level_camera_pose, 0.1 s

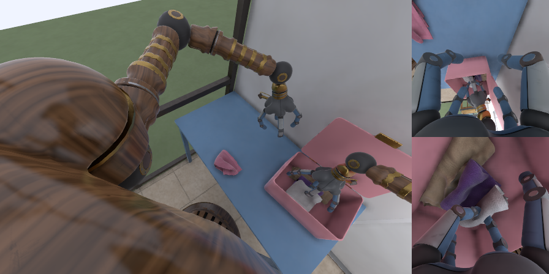R 533 801 168, -17 97 -15, -76 -23 -61, 6, tips 0 -11 178, 116 0 177, 3 15 178, -116 0 177. L 373 617 452, 30 93 -21, 20 16 97, 109, tips 0 64 179, 64 0 179, 0 -64 179, -64 0 179. Base. Head 35 58. Camera 1686, 0 85 53, 100 0 0
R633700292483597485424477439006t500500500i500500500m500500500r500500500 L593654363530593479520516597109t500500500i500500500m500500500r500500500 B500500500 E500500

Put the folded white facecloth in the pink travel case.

R635702293485598487424480438000t500513493m497480489 E499500
